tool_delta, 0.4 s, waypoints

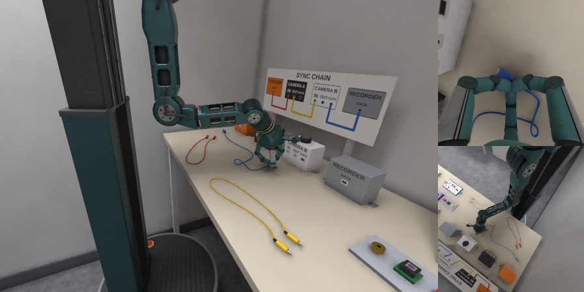R 214 356 689, 17 98 8, -88 19 -44, 0, tips 0 -8 136, 8 4 136, -7 4 136. Base. Camera 377, 2 38 92, 100 -4 0

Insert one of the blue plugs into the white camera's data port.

R501502502500500500501t500500500i500500500m502499499 B500500500
